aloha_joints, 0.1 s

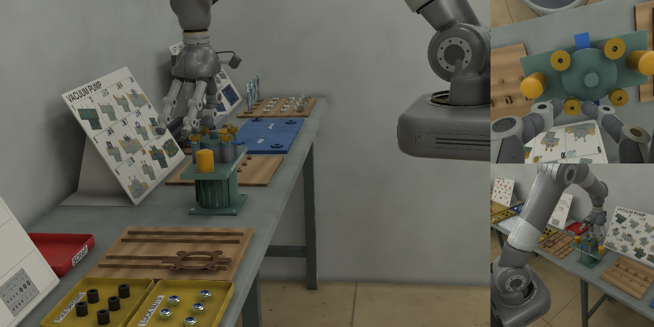R joints 7 31 29 96 -35 67 -79, 605 139 187, 0 0 -100, 4 100 0, 25, tips 0 -26 176, 30 122 159, 0 23 178, -30 124 157. Torso joints 723. Base. Camera -161 1557 541, 41 -87 -27, -91 -41 -6
[0.129, 0.533, 0.500, 1.684, -0.614, 1.176, -1.384, 0.17, 0.000, -0.026, 0.176, 0.030, 0.122, 0.159, 0.000, 0.023, 0.178, -0.030, 0.124, 0.157, 0.723, 0.000, 0.000, 0.000]

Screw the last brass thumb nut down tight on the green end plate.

[0.188, 0.553, 0.582, 1.686, -0.674, 1.186, -1.791, 0.16, 0.000, -0.026, 0.176, 0.030, 0.125, 0.156, 0.000, 0.023, 0.178, -0.030, 0.124, 0.158, 0.723, 0.000, 0.000, 0.000]
